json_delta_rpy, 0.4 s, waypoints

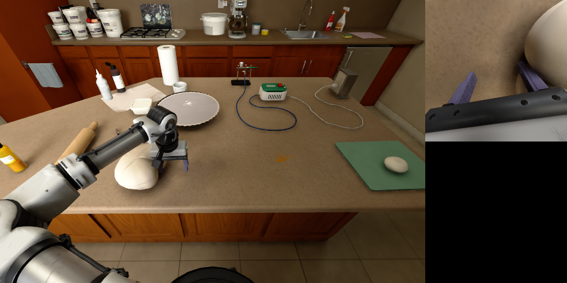R 686 141 959, 5 1 -100, -6 100 0, 79. Base. Head 0 42. Camera 254 0 1479, 74 0 -67, 0 -100 0

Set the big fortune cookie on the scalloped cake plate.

{"arm": {"position": {"x": -6.3, "y": -0.1, "z": 0.1}, "rotation": {"roll": -0.1, "pitch": 0.3, "yaw": 0.1}}}
